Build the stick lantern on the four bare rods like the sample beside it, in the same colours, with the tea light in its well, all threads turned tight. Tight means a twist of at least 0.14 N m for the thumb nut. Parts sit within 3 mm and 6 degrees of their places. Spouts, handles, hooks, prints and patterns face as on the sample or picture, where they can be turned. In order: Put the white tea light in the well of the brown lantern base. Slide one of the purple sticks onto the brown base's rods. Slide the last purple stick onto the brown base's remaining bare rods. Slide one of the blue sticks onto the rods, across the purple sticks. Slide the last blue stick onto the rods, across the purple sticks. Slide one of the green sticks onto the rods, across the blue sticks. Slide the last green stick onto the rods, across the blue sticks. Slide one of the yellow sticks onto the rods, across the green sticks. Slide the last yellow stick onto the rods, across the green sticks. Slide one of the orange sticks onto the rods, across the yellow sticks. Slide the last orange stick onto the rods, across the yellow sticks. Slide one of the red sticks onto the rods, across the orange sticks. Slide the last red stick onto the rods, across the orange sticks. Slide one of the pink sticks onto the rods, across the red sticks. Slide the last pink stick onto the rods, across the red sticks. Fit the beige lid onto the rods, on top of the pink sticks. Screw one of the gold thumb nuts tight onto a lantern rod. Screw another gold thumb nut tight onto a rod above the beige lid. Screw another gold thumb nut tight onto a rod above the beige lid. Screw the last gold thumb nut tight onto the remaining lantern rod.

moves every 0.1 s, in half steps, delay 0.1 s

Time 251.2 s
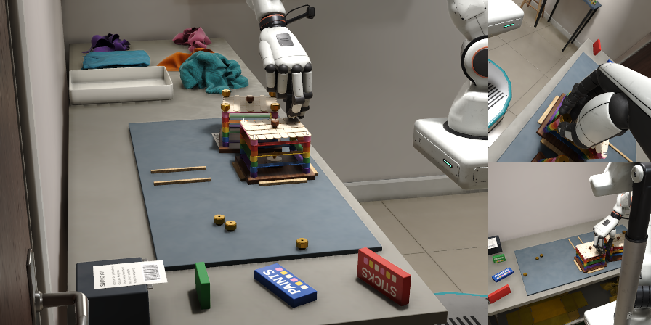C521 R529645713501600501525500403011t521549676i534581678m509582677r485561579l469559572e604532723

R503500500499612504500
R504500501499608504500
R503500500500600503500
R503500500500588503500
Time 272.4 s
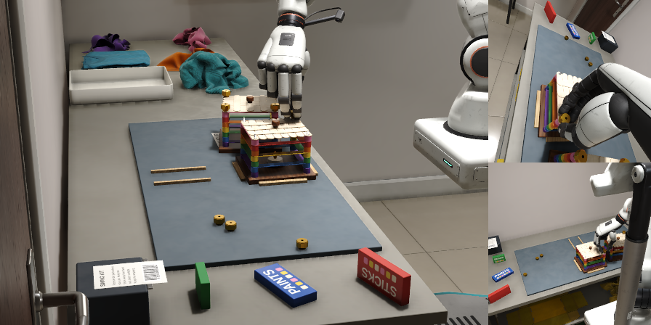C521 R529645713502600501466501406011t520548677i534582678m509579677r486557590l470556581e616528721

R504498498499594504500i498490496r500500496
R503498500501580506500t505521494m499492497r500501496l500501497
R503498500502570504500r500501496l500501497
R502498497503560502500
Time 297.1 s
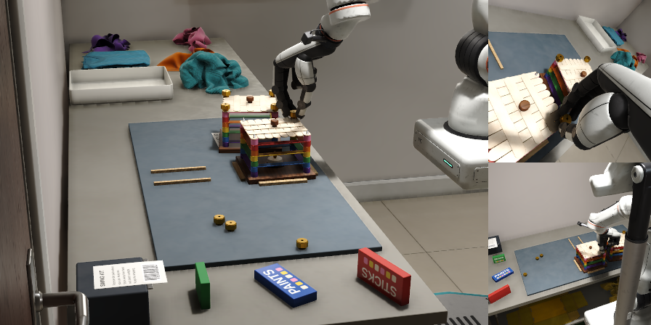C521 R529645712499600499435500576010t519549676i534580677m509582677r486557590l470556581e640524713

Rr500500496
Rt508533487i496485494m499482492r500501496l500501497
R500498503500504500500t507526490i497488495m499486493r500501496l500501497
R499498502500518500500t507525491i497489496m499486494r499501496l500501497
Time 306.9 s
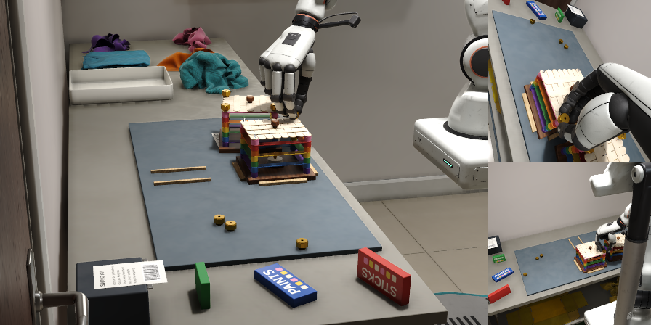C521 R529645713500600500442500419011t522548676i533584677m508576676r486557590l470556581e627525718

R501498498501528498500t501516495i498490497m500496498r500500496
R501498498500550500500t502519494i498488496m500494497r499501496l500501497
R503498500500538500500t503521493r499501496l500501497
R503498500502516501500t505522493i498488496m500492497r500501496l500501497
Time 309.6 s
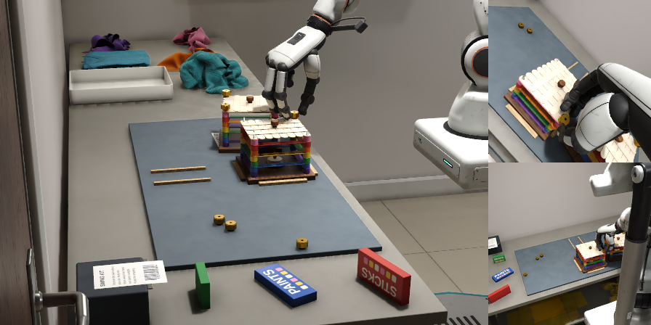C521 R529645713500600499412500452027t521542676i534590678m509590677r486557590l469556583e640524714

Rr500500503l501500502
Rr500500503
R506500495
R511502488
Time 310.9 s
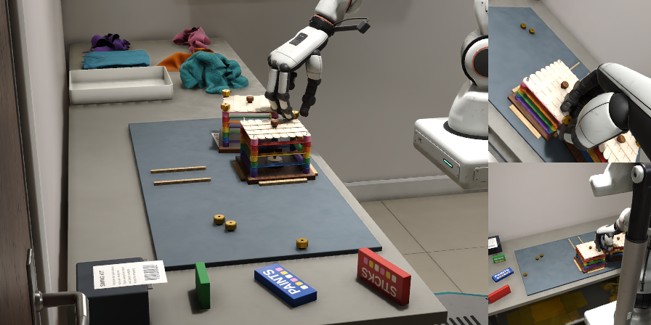C521 R530645712500600500412500452019t521548677i533590678m507586678r486557593l470555585e641523714

Rt501512498m499489496
Rt501518496m500488495
Rt501523493m501488494
Rt500524493
Rt499523493i500499499m501488494
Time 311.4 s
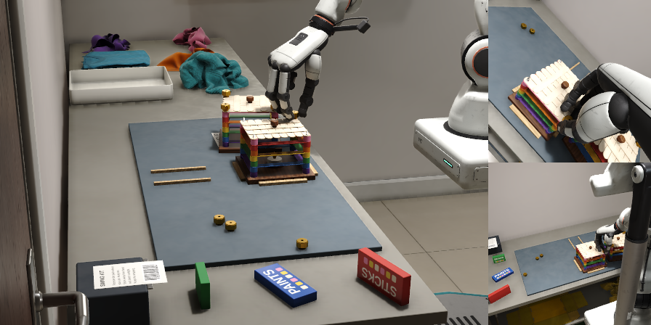C521 R531644712501600500412501452015t522552678i533591679m505585678r486557593l470555585e641523713

Rt498522493
hold
Rt495506497
Rt495505497
R497502500500504500500t494504497
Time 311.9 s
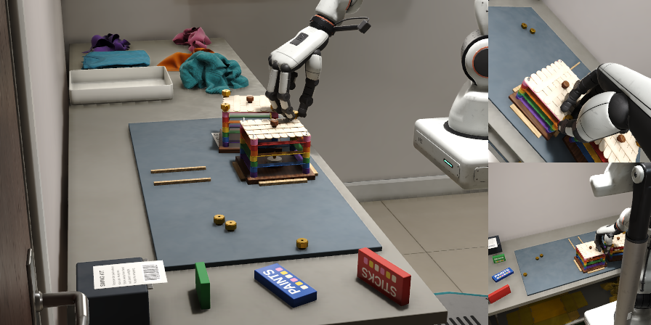C521 R531645712501600500412501452014t521552678i533589678m504586678r486557593l470555585e641523713

R497500500499520502500t494508496
R500500500500536500500t495515495
R500500500500536500500t497523493
R499500502502530501500
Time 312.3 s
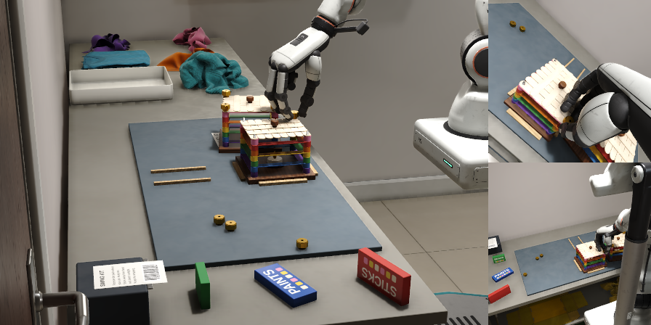C521 R530645711501600499406501465017t518549677i533589678m504584677r486557593l470555585e644524713

R499500502502524501500
R497500500502520501500t499512498
R497500500502512501500t500516497
Rt502520495
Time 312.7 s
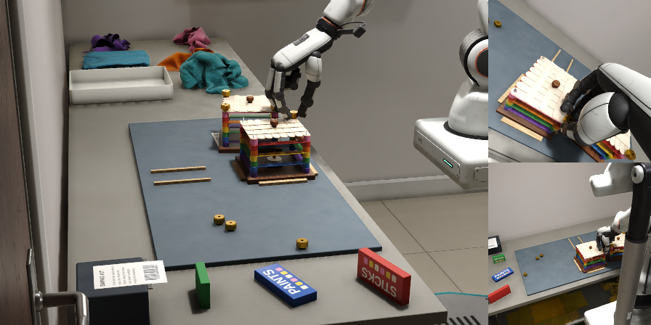C521 R530645711500600499401500483015t516551677i533589678m504586677r486557593l470555585e648524713

Rt503525493
R499500502500500500500t503524493
Rt503523493
Rt501509497m501490496
Rt500503499m500496499
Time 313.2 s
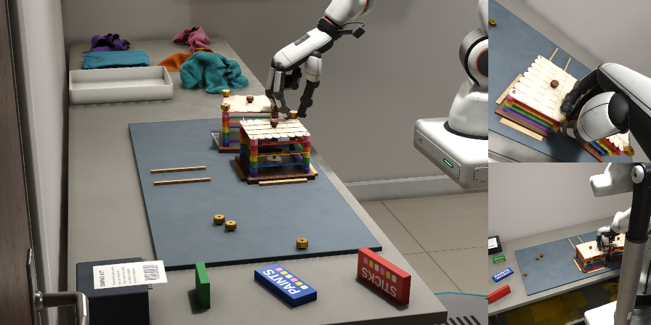C521 R530645711500600500401500485015t517552678i533589678m504586678r486557593l470555585e648524713

Rt499499500m500501500
Rt500499500i500502500
Rt500499500i500503500m500503500
Rt500499500i500504500m500503500
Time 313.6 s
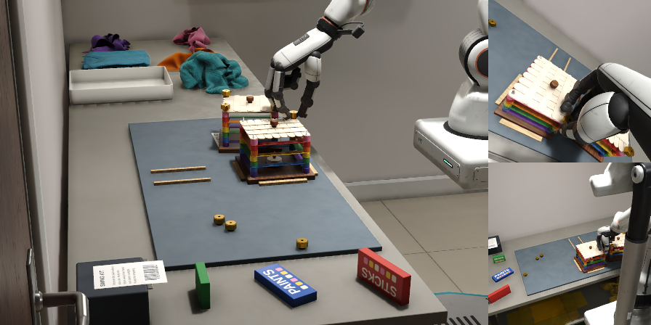C521 R530645711500600500401500485019t517548678i533590678m504587678r486557593l470555585e648524713

R500500500t501495499i500506500m500506500
Rt503489498i500507500m503506500
Rt504491498i500506500m504503500
Rt503497499i501505501m504500500
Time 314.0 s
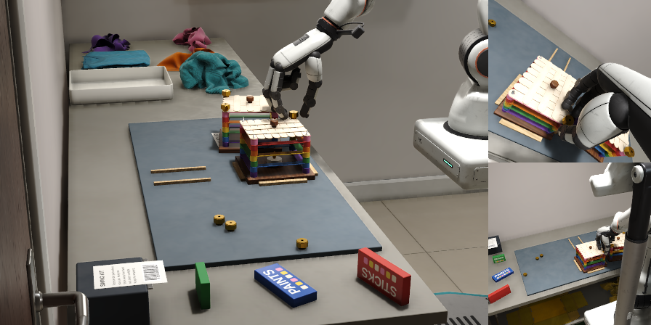C521 R530645711500600500401500485032t519541677i533597677m505593678r486557593l470555585e648524713

Rm502497500
Ri501503501m501498500
Rt500502500m501499500
hold
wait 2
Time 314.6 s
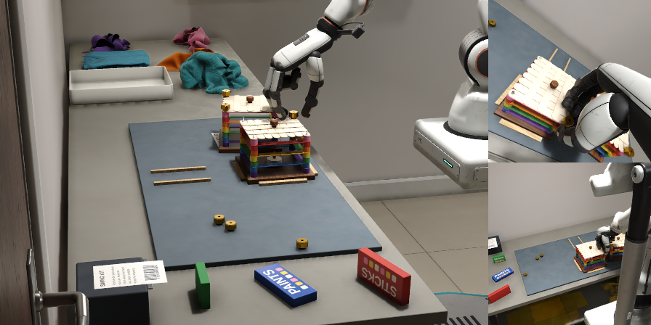C521 R530645711500600500401500485032t521542676i534600678m509591678r486557593l470555585e648524713

hold
R500500503
Ri500501500
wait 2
Rt501514500m497489498
hold
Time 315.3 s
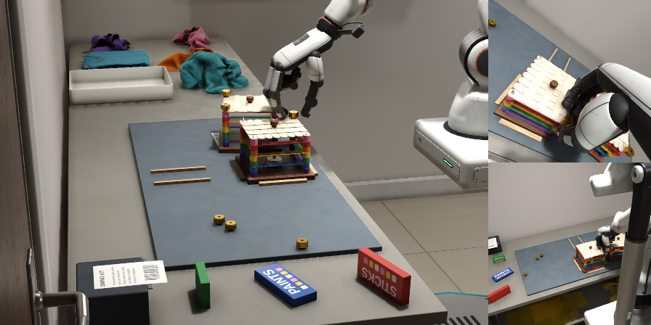C521 R530645712500600500401500485032t521542677i534601678m509591678r486557593l470555585e648524713

Rm497489498
Rt501511499m499488497
R500502500t502518496m499487496
Rt502525493m501486494
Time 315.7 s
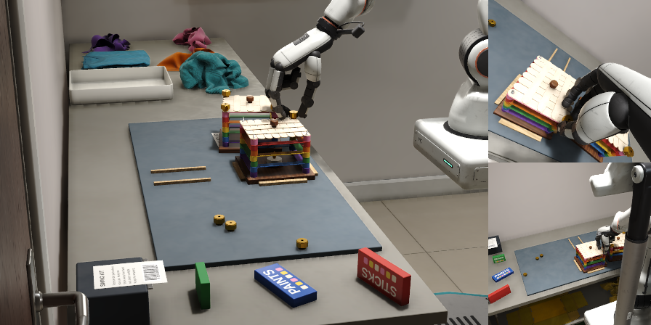C521 R530644712500600500401500485021t522550678i534601678m504584678r486557593l470555585e648524713

Rt501524492
Rt499523493
Rt498521493
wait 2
Rt497516493
Rt496517493
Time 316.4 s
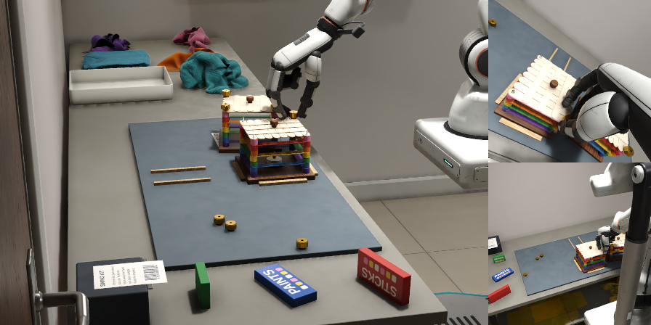C521 R530644712500600500401500485019t522552678i534601678m504585678r486557593l470555585e648524713

Rt496519492
Rt497526490
Rt497531488
hold
hold
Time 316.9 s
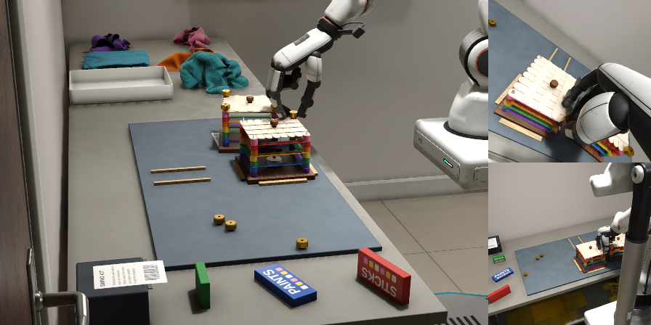C521 R530645712500600500401500485019t521552677i534601678m504585678r486557593l470555585e648524713

hold
hold
R496502502500498500500t498515495m501492497
R495500504500496500500t500499500m500499500
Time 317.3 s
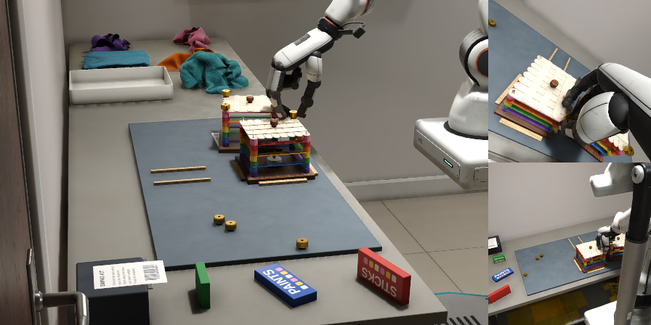C521 R530644712500600500401500485019t521553677i534601678m504585678r486557593l470555585e648524713

R496500502500494500500i500501500m500501500
R496502502501494498500t499499500i500502500m500502500
R499502502501490498500t499500499i500503500m500503500
R500500503500484500500
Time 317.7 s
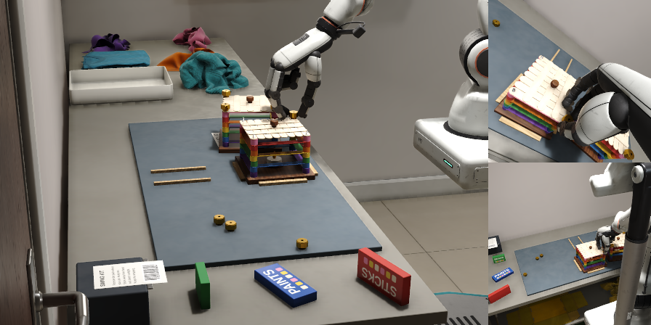C521 R530645712500600500402500481024t523549678i534602678m504587678r486557593l470555585e648524713

R500502503498478499500
R500502503498474499500
R502502501500468500500t498502500i500501500
R502500501500464500500
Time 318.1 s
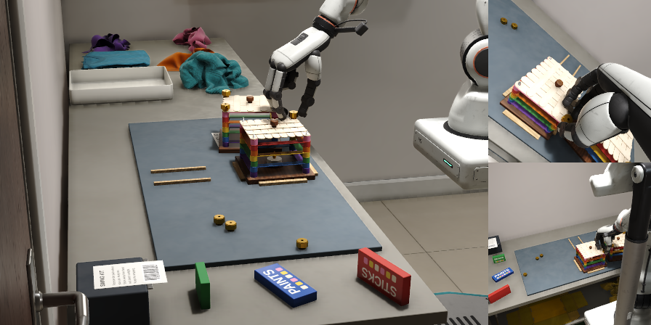C521 R530645712500600500407500464026t522549677i534604678m504588678r486557593l470555585e645524713

R502500501498460499500
R499500502498458499500
R499500502500472500500t499502499i500498500
Ri500497500
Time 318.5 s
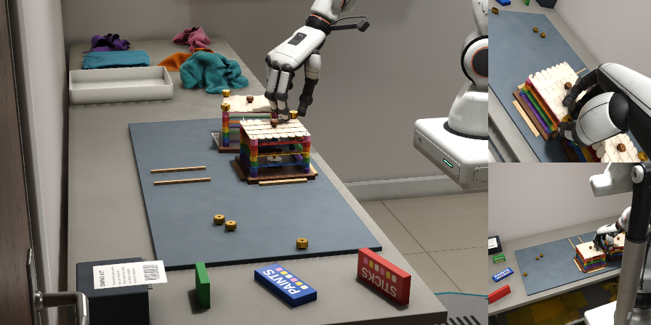C521 R530645712500600500421500439026t522549677i534605678m504588678r486557594l470555585e638524714

hold
Rt498503499i500497500
Rt498501499i500496500m504498500
Rt499500500i500494500m505495500
R499500502500502500500i500494500
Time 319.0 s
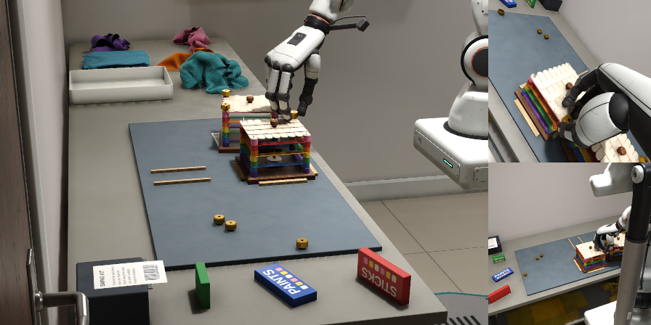C521 R530645712500600500422500438024t522549677i534601678m506587678r486557594l470555585e637524715

Rt499500500i500494500m502498500
R502500501501502498500i500494500m501500499
R502500501501502498500i500494500m500500499
R502502501500502500500i500494500
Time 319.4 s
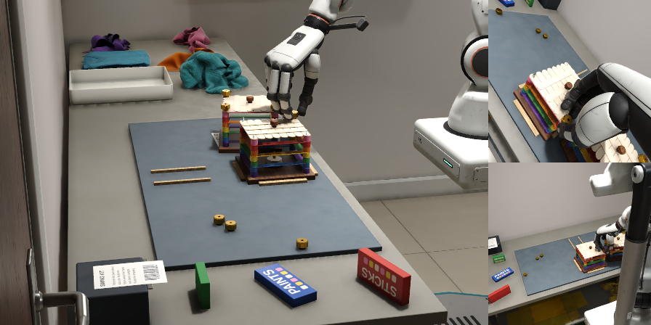C521 R530645712500600500421500439021t522548677i534593678m509586679r486557594l470555585e637524715

R502502501500502500500i500494500
R502502501500502500500i500493500
R502502501500502500500i500493499
R502502501500502500500i500493499
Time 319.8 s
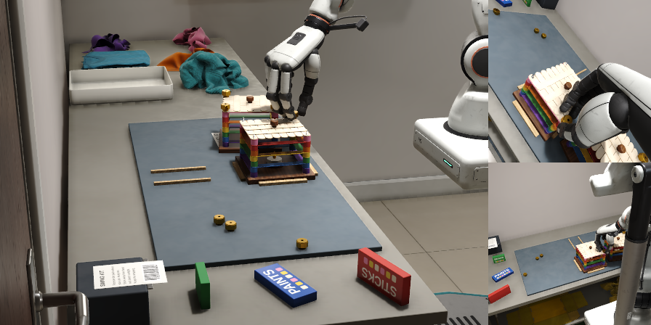C521 R530645712500600499420500440018t522547677i534587679m509586678r486557594l470555585e637524715

R502502501501502498500i500493500
R502500501501504498500
Ri499494500
R502502501502504501500i499492499
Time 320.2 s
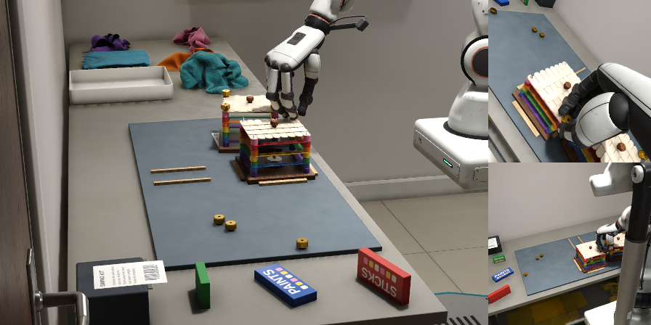C521 R530644712501600500418500442015t522548677i534580679m509587678r486557594l470555585e637524715

R502502501502510501500t501515496i498492497m500492497r500500498l500500498
R502502501500516500500t503530489i497487494m499485493r500500496l500500496
R500502500500522500500t505541482i496483491m499480490r500500496l501500496
R500500500500526500500t504536484i496485493m499481491r500500496l501501496
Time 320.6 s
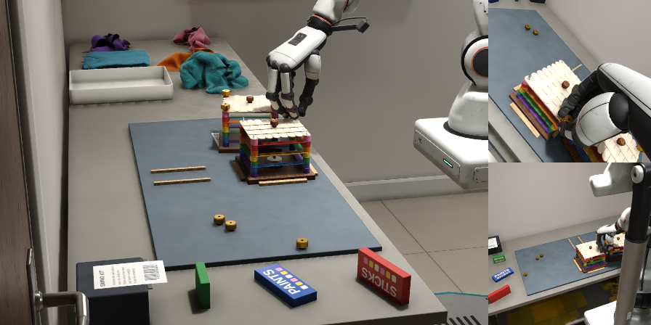C521 R530645712501600499413500450008t521551676i533575677m509586678r486557591l470556582e639524714

R500498500502532501500t505537484m499480491r500500496l501501496
R497500500502536501500t506538483m498478490r500500496
R497498500500530500500r500501496l500501497
R497498500500524500500t509535485i498491496m498478490r500501496l500501497
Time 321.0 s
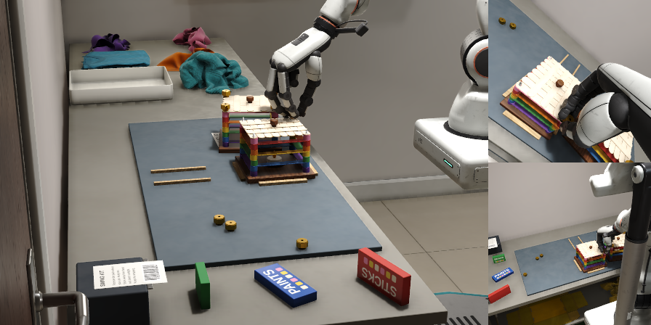C521 R530645712500600499404500471006t517552676i532572676m509587678r486557586l470557578e645524713

R497500500500520500500t510538483i498491496m499476488r499501496l500501497
R499500502500516500500r499501496l500501497
R499502502501510498500t511538483i498492497m499475488l500501497
Rt512538483r500502498l500501498
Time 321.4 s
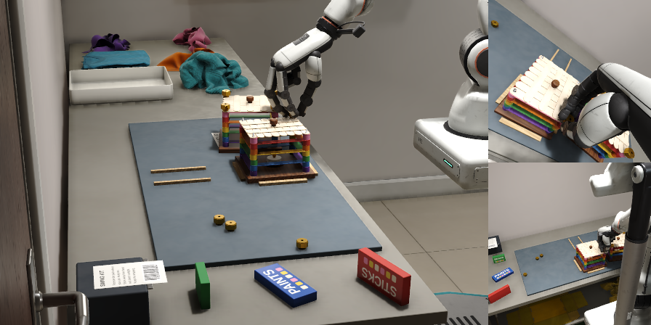C521 R530645712500600499401500484006t516552676i532570675m510588678r486559581l469558574e648524713

R499500502
R499500502500502500500
Rt513538483i499493497m498474487r499502499
hold
Rt510529489i499495498m498480491r500501500
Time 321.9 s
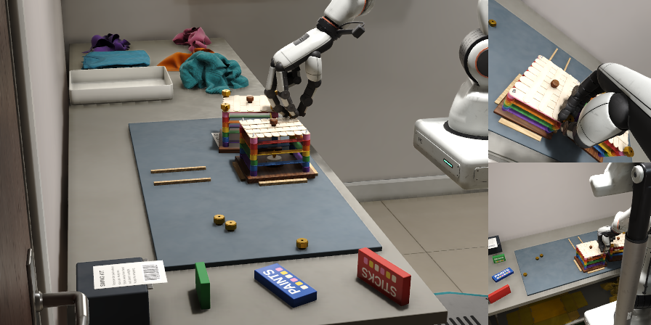C521 R530645712500600500401500485006t517552676i532570675m510588678r486560580l469559573e648524713

Rt503510497i499499499m498493497r500499500
Rt499500500i499501500m499500500
Rt500499500i499501500m500501500r500499500
Rt501499500i500502500m500502500
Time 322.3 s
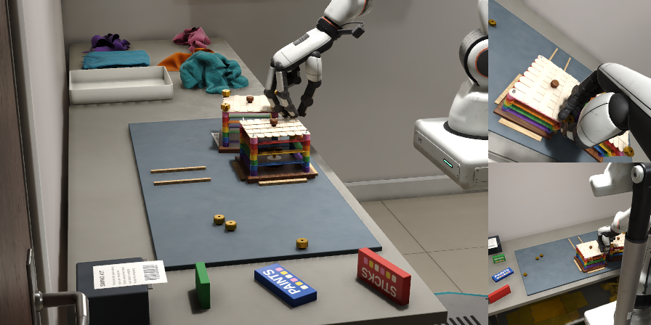C521 R530645712500600500401500485009t515550676i532571675m510589678r486560580l469559572e648524713

Rt501499499i500503500m500502500
Rt502495500i501510501m500505500r500499502l500499502
Rt504491500i501517502m499507500
Rt504493501i502522503m499504500r500498508l501498507
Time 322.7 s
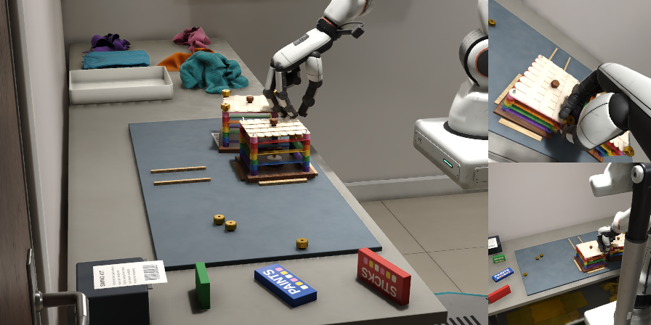C521 R530645712500600499401500486017t517546676i532576676m510593678r486559581l469558573e648524713

Rt503497501i501519502m499500500l501499505
Ri501506501m500496500
Rt501501500i500498500m500495499r500500503l501498504
Ri500495500r500500503l501498504
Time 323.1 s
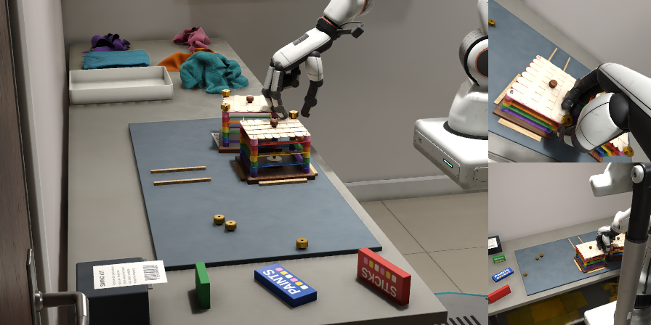C521 R530645712500600500401500485032t520541677i534595678m509594678r486558588l469557579e648524713

Ri500496500r500500503
Ri500498500r500500503l501500502
Rr500500503l500501502
R502498501t501495500i500505500m500505500
R502494501i500506500
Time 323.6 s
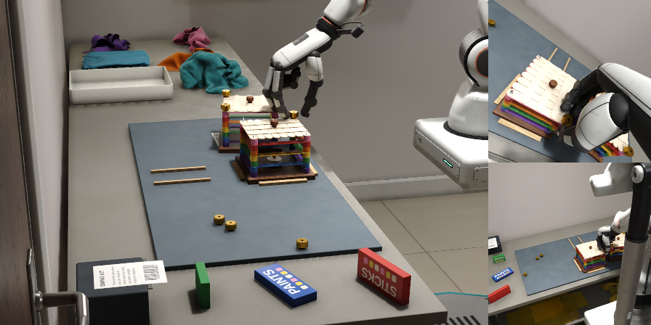C521 R530645712500600500401500485028t521542676i534591678m509591678r486557592l470555584e648524713

R500488500500492500500
R500484500500478500500t500498500i500502500
R500478500500464500500
R499474502500454500500
